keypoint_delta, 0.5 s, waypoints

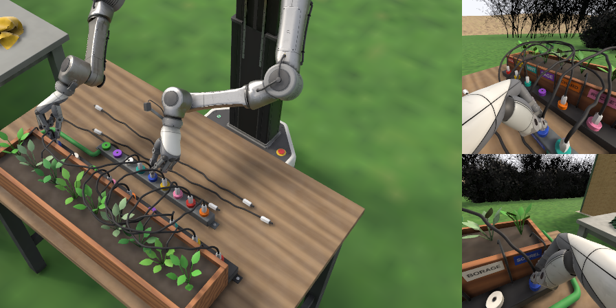R -572 1256 1124, 11 84 -53, -98 -1 -22, 0, tips 17 40 135, 19 57 136, 6 47 76, -11 44 68. L -223 1256 983, -50 84 -21, -38 1 93, 0, tips 17 -39 135, 18 -57 136, 7 -47 76, -11 -44 67. Base. Camera 1340, 1 77 64, 100 -2 0

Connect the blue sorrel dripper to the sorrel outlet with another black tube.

R499504498501501504501502504t502513496i501489497m500500500r500500500 L499504498503503502503503503t501487496i501510497m500500500r500500500 B500500500
